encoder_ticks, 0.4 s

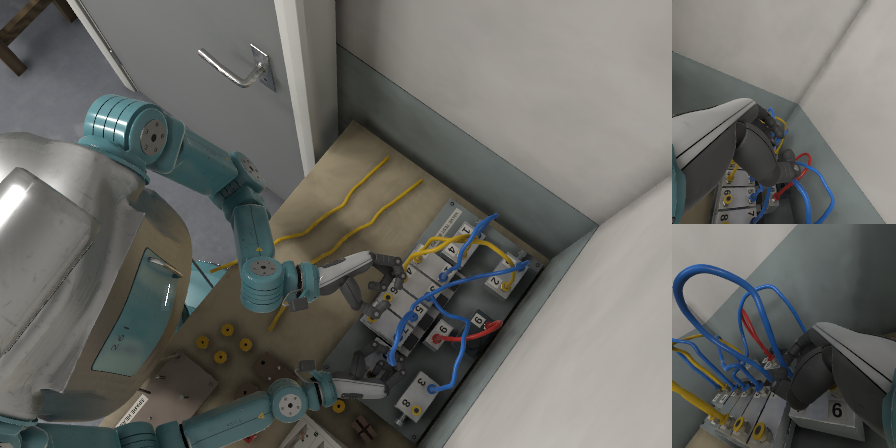R joints 27 0 -47 66 -52 -6 151, 540 116 92, 26 94 -23, 96 -26 1, 0, tips 19 37 105, 19 54 106, 7 45 63. L joints 21 13 -39 127 -46 -91 129, 511 173 288, 93 -21 -31, -22 -98 0, 11, tips 17 -28 107, 17 -66 108, 6 -43 74. Torso joints 362. Base. Camera 491 -18 1406, -10 24 -97, 94 35 -1
2358,2047,1513,2793,1451,1984,3767,0,19,37,105,19,54,106,7,45,63,2286,2198,1606,3492,1527,1016,3512,11,17,-28,107,17,-66,108,6,-43,74,362,0,0,2048

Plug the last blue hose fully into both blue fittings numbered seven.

2317,1984,1633,2726,1371,2070,3727,0,22,64,85,25,28,87,7,45,63,2290,2197,1609,3487,1531,1018,3512,12,17,-27,106,17,-66,107,6,-43,74,361,0,0,2048
